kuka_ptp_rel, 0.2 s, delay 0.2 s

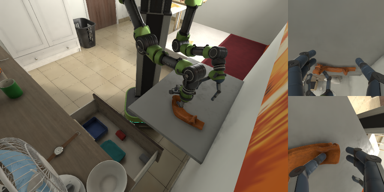R joints -35 40 60 -3 -96 -148, 519 129 900, -56 -3 -83, -83 -4 56, 50, tips 0 -34 145, 12 33 147, -12 33 147. L joints 24 -10 126 12 -68 -152, 479 299 903, 32 -39 -86, 77 64 0, 100, tips 0 59 146, 12 -58 147, -12 -58 147. Torso joints 619. Base. Camera 1072 -115 1487, -68 6 -73, 1 100 7

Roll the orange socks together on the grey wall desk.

R: PTP_REL {A1 -0.01, A2 -0.10, A3 0.22, A4 -0.01, A5 -0.10, A6 0.01}
R: GRIP(50.0)
L: PTP_REL {A1 0.01, A2 -0.06, A3 0.09, A4 0.01, A5 -0.01, A6 -0.01}
L: GRIP(100.4)
